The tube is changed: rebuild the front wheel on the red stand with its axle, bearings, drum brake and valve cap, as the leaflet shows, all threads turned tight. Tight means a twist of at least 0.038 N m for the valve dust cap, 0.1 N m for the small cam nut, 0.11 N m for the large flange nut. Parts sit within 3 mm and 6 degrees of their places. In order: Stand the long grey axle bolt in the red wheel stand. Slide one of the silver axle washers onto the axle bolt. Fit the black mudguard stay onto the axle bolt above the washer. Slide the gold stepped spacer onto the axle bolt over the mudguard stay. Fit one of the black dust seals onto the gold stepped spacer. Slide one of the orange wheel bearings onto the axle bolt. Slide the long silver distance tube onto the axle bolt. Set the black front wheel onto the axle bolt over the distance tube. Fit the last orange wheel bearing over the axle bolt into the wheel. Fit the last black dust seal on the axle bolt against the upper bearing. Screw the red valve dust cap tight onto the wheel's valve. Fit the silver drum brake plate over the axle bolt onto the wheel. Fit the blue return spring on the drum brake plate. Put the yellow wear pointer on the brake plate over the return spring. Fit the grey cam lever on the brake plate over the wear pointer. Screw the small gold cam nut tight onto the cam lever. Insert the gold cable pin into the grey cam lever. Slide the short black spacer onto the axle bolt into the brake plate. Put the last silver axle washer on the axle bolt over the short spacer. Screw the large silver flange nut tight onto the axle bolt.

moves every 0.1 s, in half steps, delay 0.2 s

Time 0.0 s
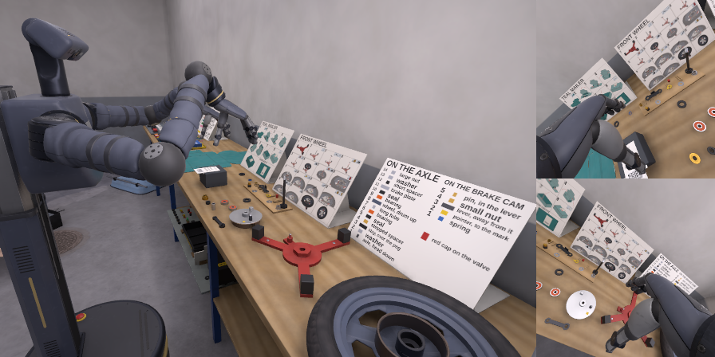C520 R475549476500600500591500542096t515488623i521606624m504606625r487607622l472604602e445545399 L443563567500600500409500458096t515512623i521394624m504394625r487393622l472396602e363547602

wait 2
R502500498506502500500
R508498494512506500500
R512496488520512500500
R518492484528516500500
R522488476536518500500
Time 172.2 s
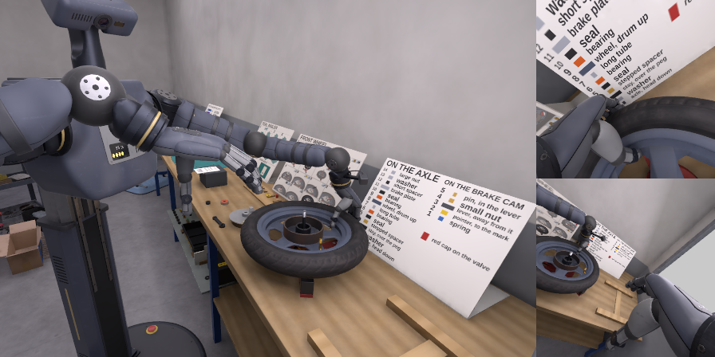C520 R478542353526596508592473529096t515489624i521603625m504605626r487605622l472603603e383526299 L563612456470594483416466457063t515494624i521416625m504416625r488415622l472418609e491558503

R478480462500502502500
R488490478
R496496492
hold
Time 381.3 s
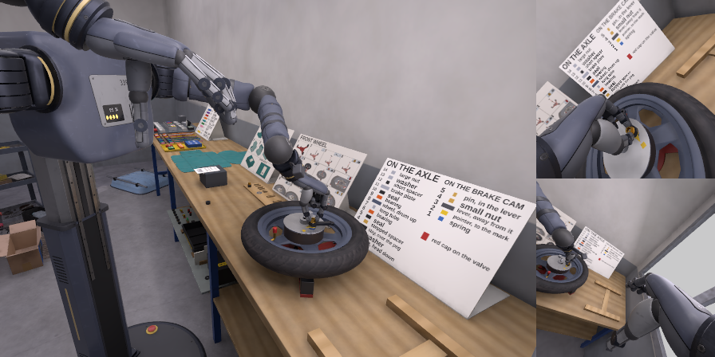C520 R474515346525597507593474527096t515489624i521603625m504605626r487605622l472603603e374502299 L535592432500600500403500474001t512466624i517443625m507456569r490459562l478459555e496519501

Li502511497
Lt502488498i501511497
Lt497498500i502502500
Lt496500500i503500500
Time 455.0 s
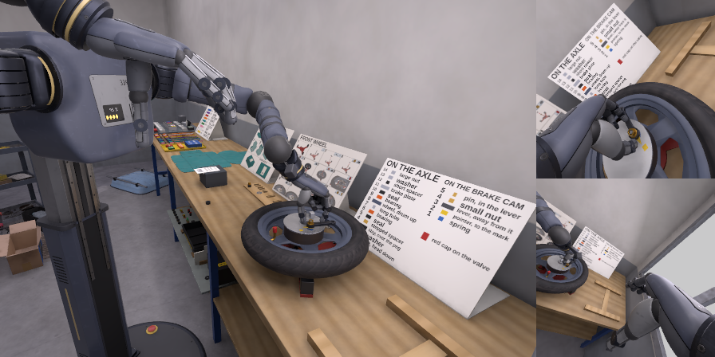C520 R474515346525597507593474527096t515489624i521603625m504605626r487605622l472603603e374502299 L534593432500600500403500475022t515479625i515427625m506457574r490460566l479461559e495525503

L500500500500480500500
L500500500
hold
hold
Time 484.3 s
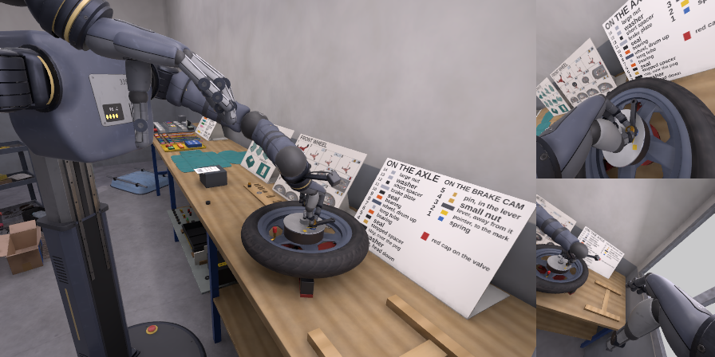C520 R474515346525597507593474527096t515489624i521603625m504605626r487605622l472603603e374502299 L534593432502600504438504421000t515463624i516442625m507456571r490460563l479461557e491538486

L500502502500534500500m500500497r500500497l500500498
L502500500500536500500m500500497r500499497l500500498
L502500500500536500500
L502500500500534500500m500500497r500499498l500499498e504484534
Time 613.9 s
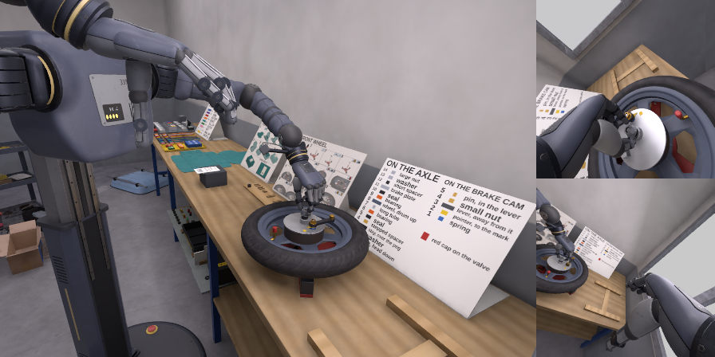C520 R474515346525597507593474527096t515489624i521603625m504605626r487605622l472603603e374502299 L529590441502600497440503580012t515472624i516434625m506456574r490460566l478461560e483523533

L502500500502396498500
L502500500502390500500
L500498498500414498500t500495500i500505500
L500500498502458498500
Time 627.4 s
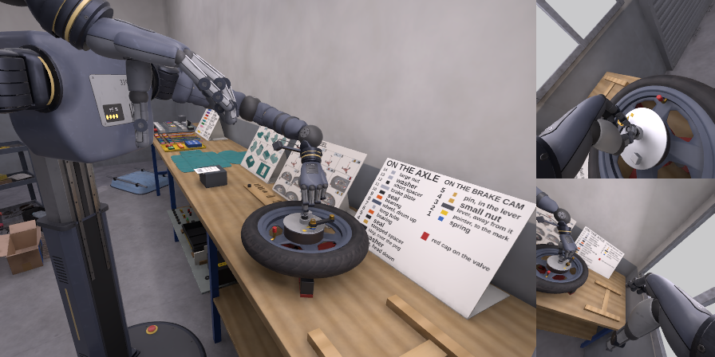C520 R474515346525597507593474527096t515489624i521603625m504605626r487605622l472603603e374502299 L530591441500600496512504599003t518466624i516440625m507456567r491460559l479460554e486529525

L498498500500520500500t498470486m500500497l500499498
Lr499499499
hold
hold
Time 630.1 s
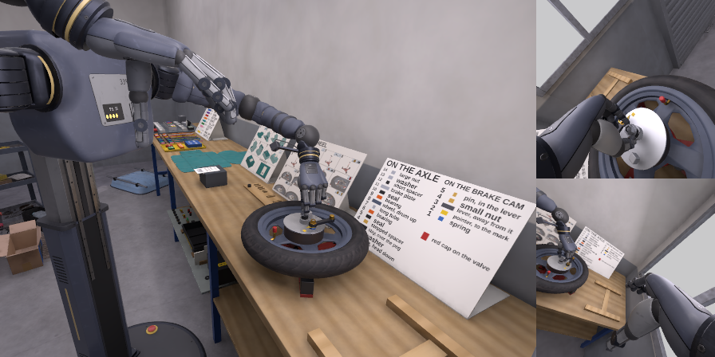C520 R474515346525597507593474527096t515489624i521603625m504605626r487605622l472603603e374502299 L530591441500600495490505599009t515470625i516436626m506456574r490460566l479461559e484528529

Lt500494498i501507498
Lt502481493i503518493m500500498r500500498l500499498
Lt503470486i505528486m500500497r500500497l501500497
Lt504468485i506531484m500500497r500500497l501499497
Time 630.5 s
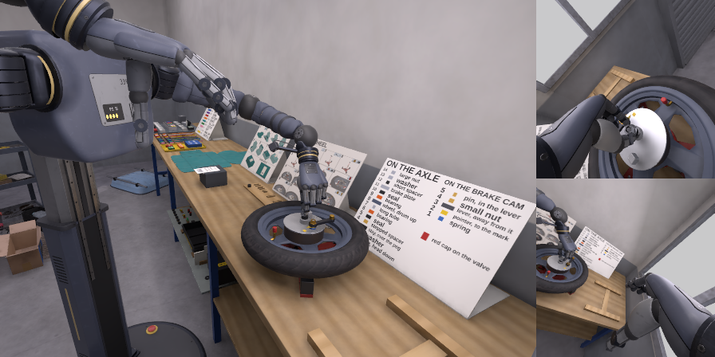C520 R474515346525597507593474527096t515489624i521603625m504605626r487605622l472603603e374502299 L530591441500600495490505599003t516466624i516440625m506456573r490460565l478461558e484528529

Lt504468485i506532484m500500497r500500497l501499498
Lm500500497r500500497l501499498
Lm500500497r500500497l500500498
Lm500500497r500500497l500500498
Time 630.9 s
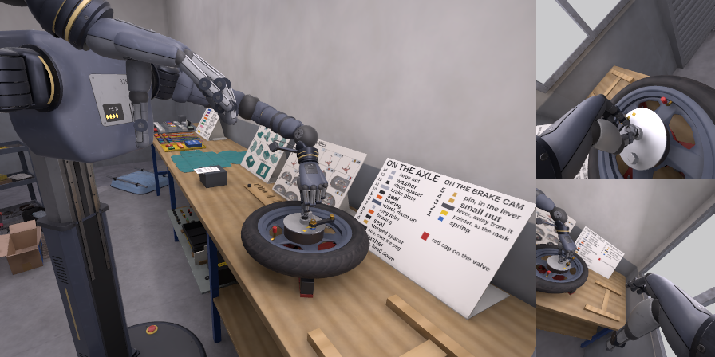C520 R474515346525597507593474527096t515489624i521603625m504605626r487605622l472603603e374502299 L530591441500600495490505599002t516466624i516440625m506456569r490460561l479460555e484528529

hold
Lm500500497r500499497l500499498
hold
Lm500500497
hold
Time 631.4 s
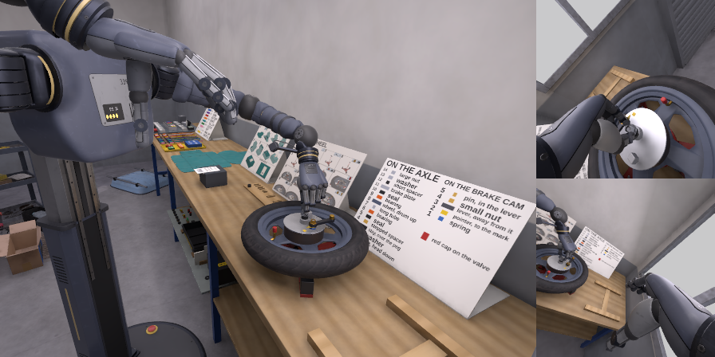C520 R474515346525597507593474527096t515489624i521603625m504605626r487605622l472603603e374502299 L530591441500600495490505599003t516466624i516440625m506456566r490459558l479459552e484528529

L500500500500510500500m500499498r500499499l500499499
L500500500502526500500
L500500500502536500500
L500500500500538500500t502468485r499499499
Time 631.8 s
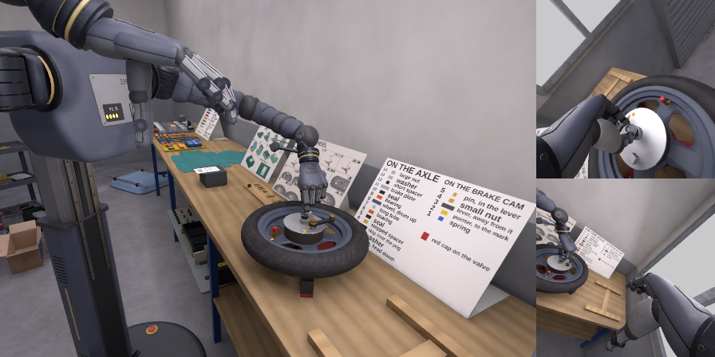C520 R474515346525597507593474527096t515489624i521603625m504605626r487605622l472603603e374502299 L530591441500600496499504600003t517465624i516440625m506455563r490458556l478458551e484529527

L500498500500536500500e516500472
L498498498500536500500
L498498500500526500500
Lt497469485
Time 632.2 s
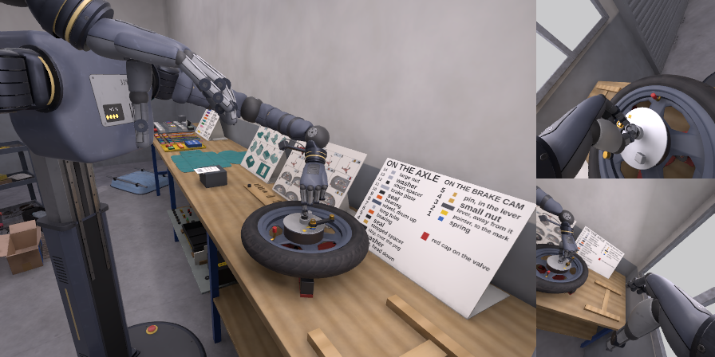C520 R474515346525597507593474527096t515489624i521603625m504605626r487605622l472603603e374502299 L530591441499600496527504596003t521465624i516440625m506455563r490457556l478458551e487529521

hold
Lt495469485i507532483
hold
hold
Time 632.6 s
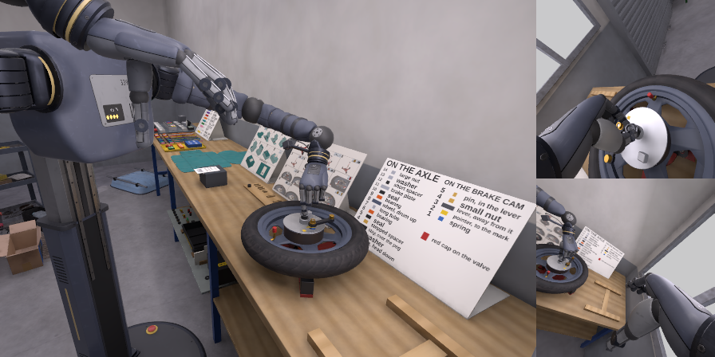C520 R474515346525597507593474527096t515489624i521603625m504605626r487605622l472603603e374502299 L530591441499600496531504595002t521465624i515440625m506455563r490457556l478458551e488530520

Lt496480492i504522491
Lt499495499i501505499
Lt500501500i500499500
Lt500502500i500498500
L498500500t500503499i500497499
Lt499505500i500496500m500500501r500500501l500500501
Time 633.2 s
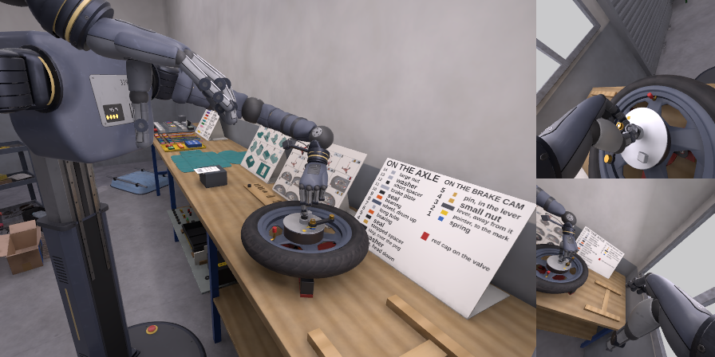C520 R474515346525597507593474527096t515489624i521603625m504605626r487605622l472603603e374502299 L530590441499600496531504595006t521467624i515437626m506455563r490457556l478458551e488529520

Lt497505500i500496500m500502504r500500503l500502504
Lt495503500i499498500m500503506r501503505l500501503
Lm500501504r500502506l501502505
Lt497500500i500501500m500500503r500501503l500500503
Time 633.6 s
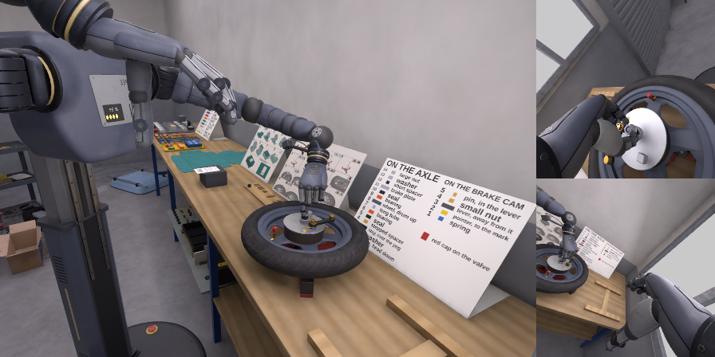C520 R474515346525597507593474527096t515489624i521603625m504605626r487605622l472603603e374502299 L530590441499600496531504595012t519472624i515433626m507457567r490459559l478459554e488530520

Lm500500502r500500502l500500503
Lm500500502r500500502
Lt499500500m500500502
Lm500500502r500500502l501500501
Lm500500502r500500502
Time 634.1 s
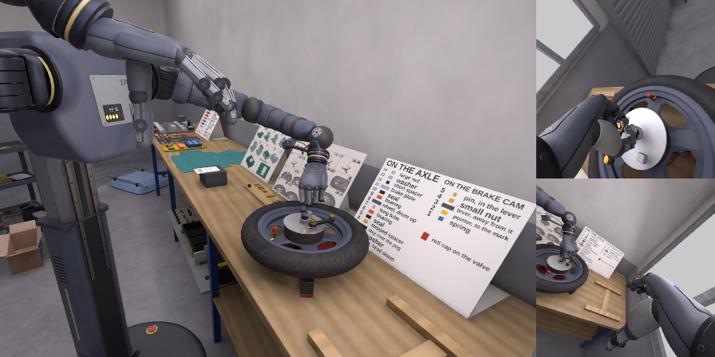C520 R474515346525597507593474527096t515489624i521603625m504605626r487605622l472603603e374502299 L530590441499600496531504595012t515472624i515434626m507457571r490460564l478460558e488530520

L500500500500490500500m500500502r500500502
L500500500500460500500m500500502l500501501
L500500502500442502500t500496500i500506500m499499502
L498498502498462502500
L498500500498488500500t500496500i501506500m500499501
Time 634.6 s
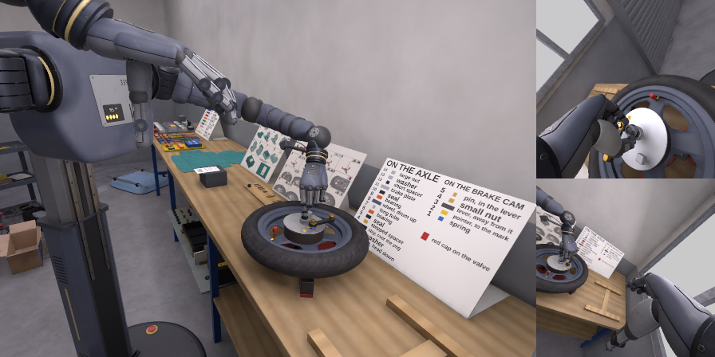C520 R474515346525597507593474527096t515489624i521603625m504605626r487605622l472603603e374502299 L530591441499600496506504600010t515472624i515435626m506457573r490460566l478461559e485529526

Lt500497500i501506500
Lt500500499i500503499
Lt501486496i502515494m500500498r500500498l501500499
Lt503473490i505526488m500500497r500500497l501500497
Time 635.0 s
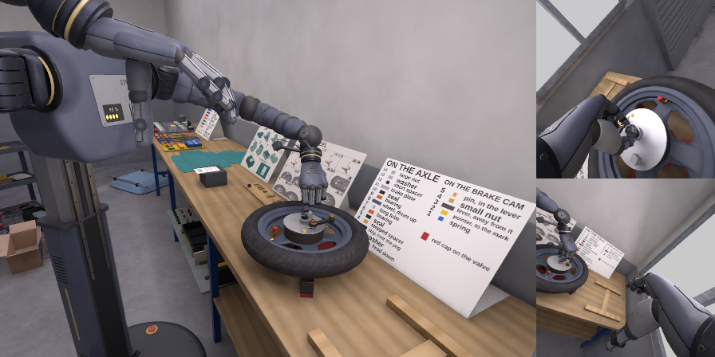C520 R474515346525597507593474527096t515489624i521603625m504605626r487605622l472603603e374502299 L530590440499600495501505600006t515469624i516440626m506456574r490460566l478461559e485529527

Lt504466485i507532483m500500497r500500497
Lm500500497r500500497l501500497
Li507533483m500500497r500500497
L500500500500504500500m500500497r500500497l500500498
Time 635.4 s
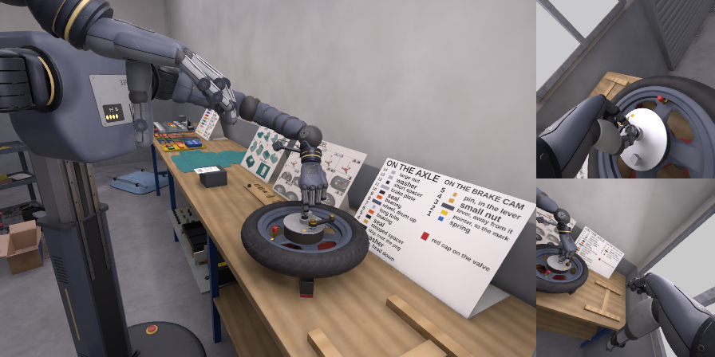C520 R474515346525597507593474527096t515489624i521603625m504605626r487605622l472603603e374502299 L530591440499600495501505600003t516467624i516441625m506456571r490460563l479461556e485529527

L500500502500516500500m500500497r500500497l500500498
L500500500500526500500
L500500500500532500500i507533482m500500497r500499497l500499498e512500476
L500500500502532500500
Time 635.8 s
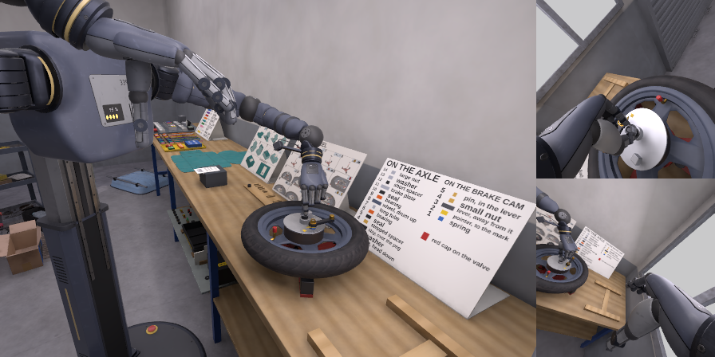C520 R474515346525597507593474527096t515489624i521603625m504605626r487605622l472603603e374502299 L530591441499600495509505599003t517466624i516441626m507456567r490460559l479461554e486530525

L500500500502532500500t500469485m500500497
L498500500500530500500r500499499l500499499
hold
Lt496469486i507534482m500499499r499499499l500499499
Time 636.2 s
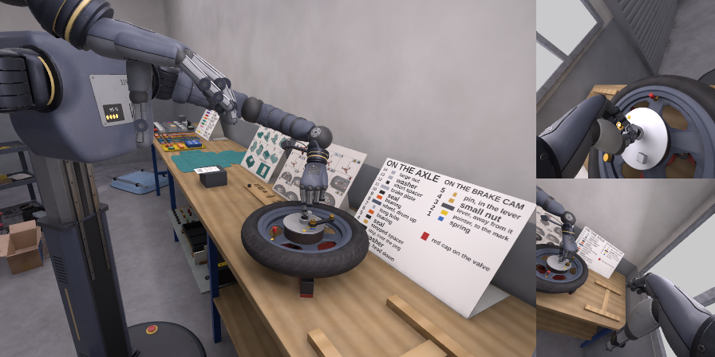C520 R474515346525597507593474527096t515489624i521603625m504605626r487605622l472603603e374502299 L530591440498600496532504595003t521466624i516441626m507456564r490459557l479460552e488530519

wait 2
Lt495469485r500498499
hold
L498500502500504500500t494469485i507534481
L496500502500516500500
L494500502502522500500
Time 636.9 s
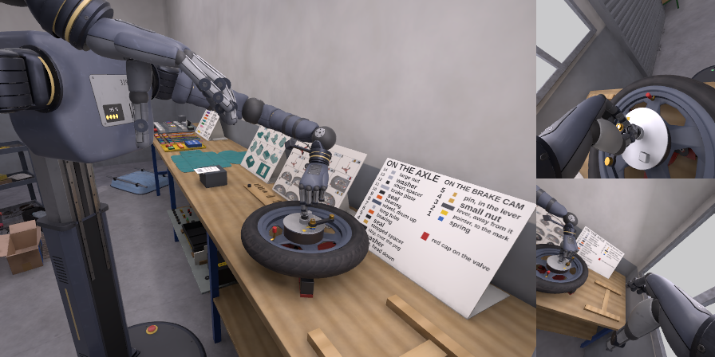C520 R474515346525597507593474527096t515489624i521603625m504605626r487605622l472603603e374502299 L530591440498600496536505593003t521466624i516441626m507455563r490457556l478458551e489530518

L496500502502514500500t493469486
L496500504
Lt491469486i507535481
L496500504500502500500
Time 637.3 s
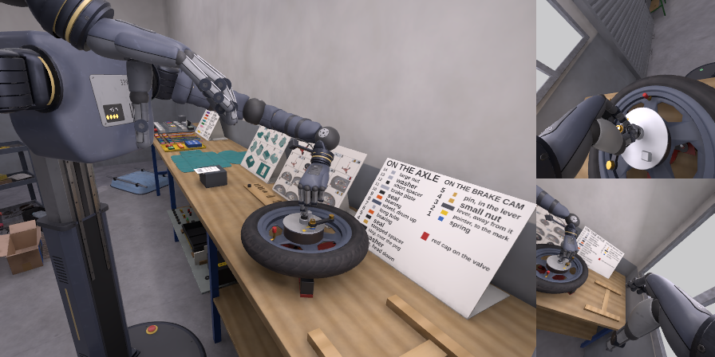C520 R474516346525597507593474527096t515489624i521603625m504605626r487605622l472603603e374502299 L530591440498600496545504589003t522466624i516441626m507455563r490457556l478458551e490530516

hold
Lt490469485i507535480
hold
hold
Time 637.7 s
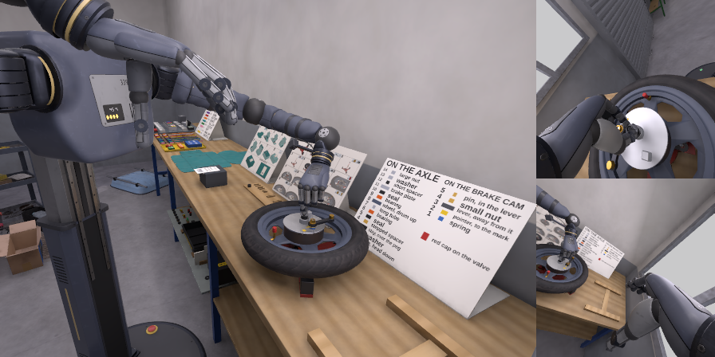C520 R474515346525597507593474527096t515489624i521603625m504605626r487605622l472603603e374502299 L530590440498600496546504589003t522466624i516441626m507455563r490457556l478458551e490530516

hold
Lt489469485i507536480
hold
hold
Lt488469485
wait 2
Lt487469484i507536479
L498500502500500500500
hold
L498498502
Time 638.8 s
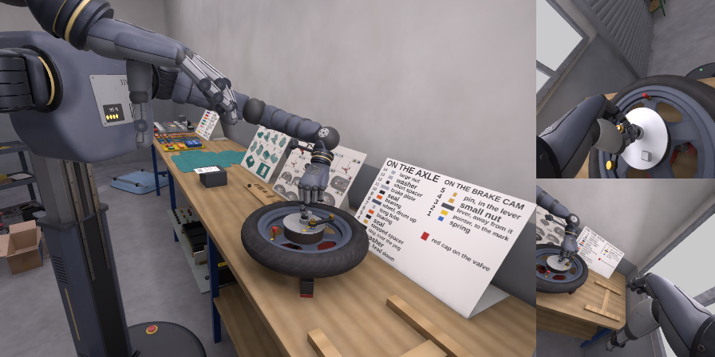C520 R474515346525597507593474527096t515489624i521603625m504605626r487605622l472603603e374502299 L530590440498600496545505589004t520467624i516441626m507455563r490457556l478458551e489530516

Lt511488495i505524486
Lt511494499i504520488
Li504519489
R500496510 L500498518t509492497i504521488
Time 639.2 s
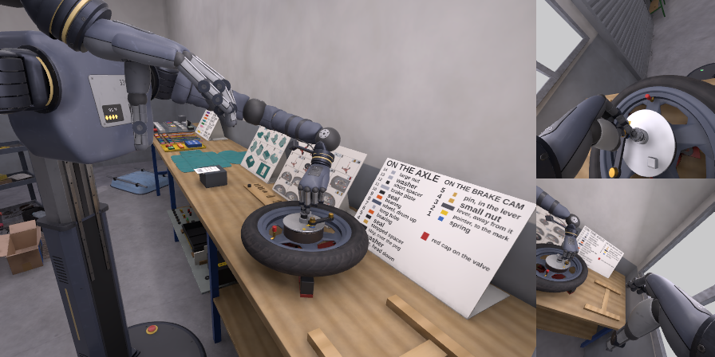C520 R474516345525597507593474527096t515489624i521603625m504605626r487605622l472603603e374502299 L530590438498600495546505589000t508444615i518454621m507454563r490457556l478458551e490530515

Lt508492496i505522487
Lt508494497i505520489r500500501
Lt505507503i503505497m500502504r500501502l501501503
R496498506 L500500516t501522507i500486502m500502508r500501505l501502507
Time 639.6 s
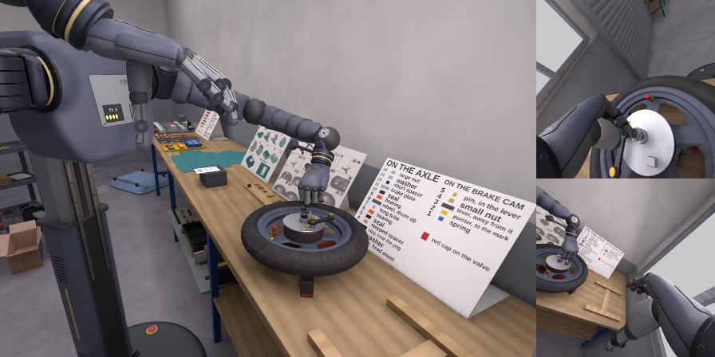C520 R474516345525597507593474527096t515489624i521603625m504605626r487605622l472603603e374502299 L530590438498600495546505589000t508445615i518454622m507454563r490457556l478458551e490530515

Lt502529508i500479503m499502510r500502505l500502505
Lt502524506i497480502m499501507
Lt506517504i497488501r500500502l500500502
Lt505506501i498498500r500500502
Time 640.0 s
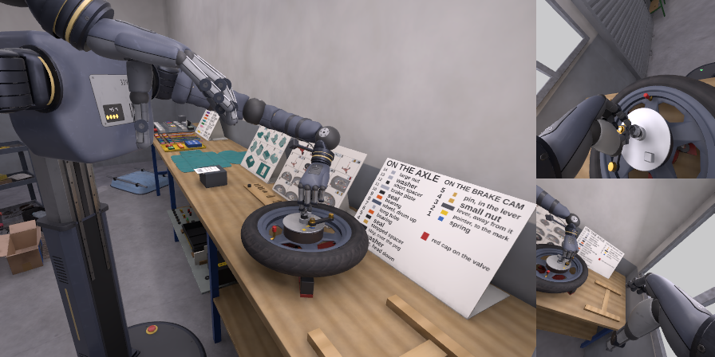C520 R474515346525597507593474528096t515489624i521603625m504605626r487605622l472603603e374502299 L530590441498600496546505589010t510470623i518433626m506457573r490459561l478461557e489530516

R500500496 L502500496t503501501i499502500r500500502
Lt501498500r500500502l501500501
L500500500i499502500r500500502
Ll500500501
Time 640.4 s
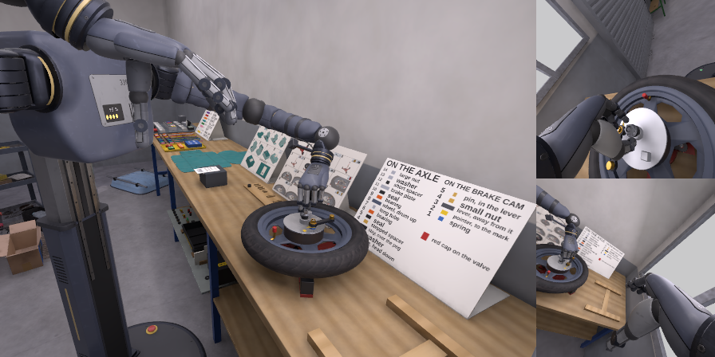C520 R474515346525597507593474528096t515489624i521603625m504605626r487605622l472603603e374502299 L530590440498600496545504589016t515475624i516431626m506457574r490459564l478460558e490530516

Lr500501501
R500500500 L500500502r500501501
hold
hold
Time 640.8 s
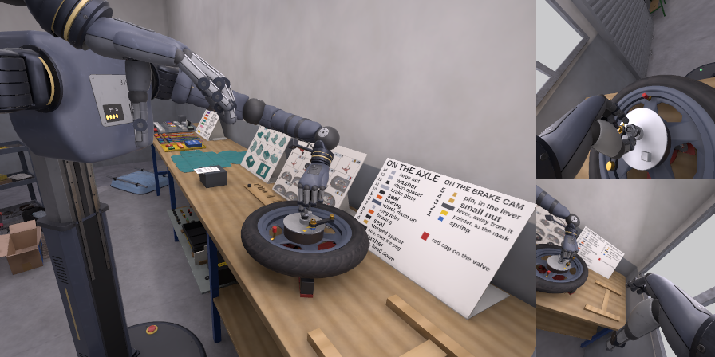C520 R474515346525597507593474527096t515489624i521603625m504605626r487605622l472603603e374502299 L530590441498600496545504589015t515474624i516432626m506457574r490460566l478461559e490530516

R500500502 L500484500500502500500
L498468500t500505500i499495500
L492454498t500513500i499487500
L482446498t500516500i499484500
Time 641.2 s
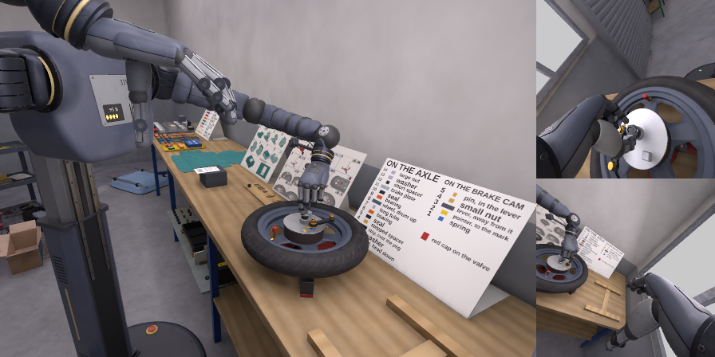C520 R474515346525597507593474527096t515489624i521603625m504605626r487605622l472603603e374502299 L530586440498600496546504589019t515477624i515429626m506457574r490460566l478460559e490529516

L460436500i500489500
L440434502
L438438502e488470542
L446448502
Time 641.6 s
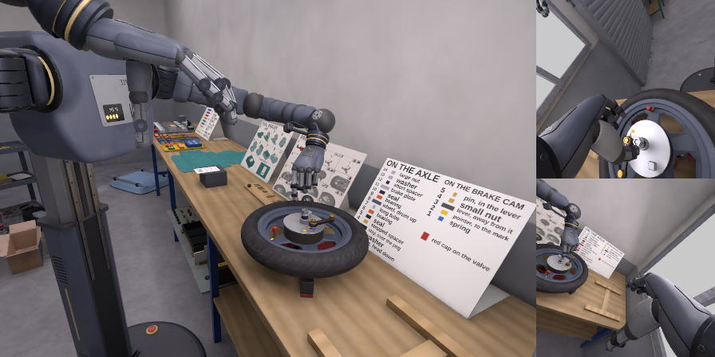C520 R474515346525597507593474527096t515489624i521603625m504605626r487605622l472603603e374502299 L522574440499600496546504589039t514490624i515416626m506457574r490460566l478460559e488524523

L460462502
L474474502
L488488500
hold
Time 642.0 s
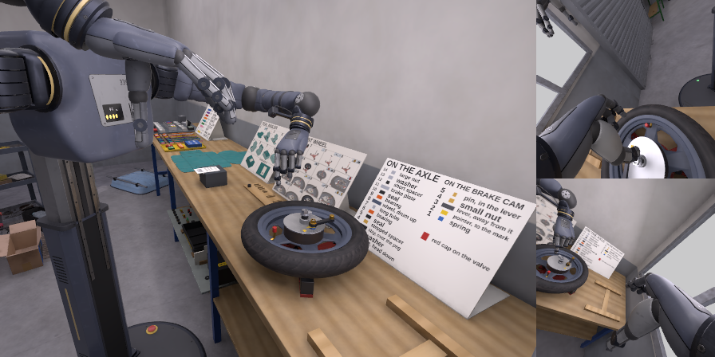C520 R474515346525597507593474527096t515489624i521603625m504605626r487605622l472603603e374502299 L512565441499600496546504589040t515491624i515416626m506457574r490460566l478460559e486520529

L500500500
hold
hold
hold
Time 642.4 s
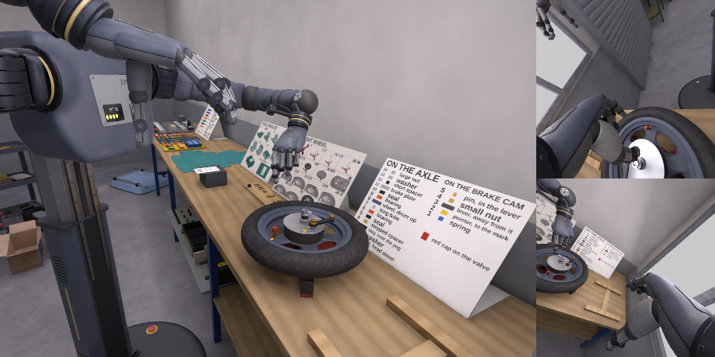C520 R474515346525597507593474527096t515489624i521603625m504605626r487605622l472603603e374502299 L512565441498600496546504589040t515491624i515416626m506457574r490460566l478460559e486520529

hold
hold
hold
hold
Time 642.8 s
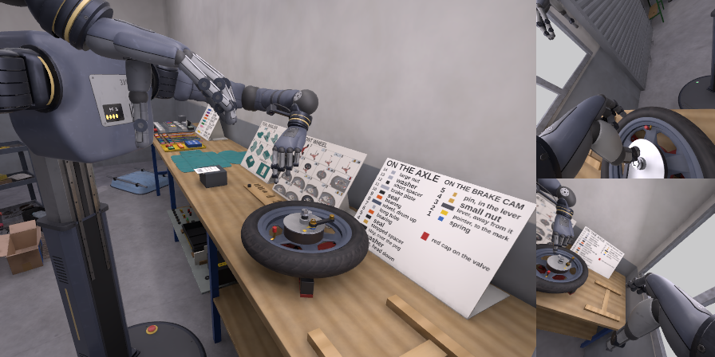C520 R474515346525597507593474527096t515489624i521603625m504605626r487605622l472603603e374502299 L512565441498600496546504589040t515491624i515416626m506457574r490460566l478460559e486520529

done
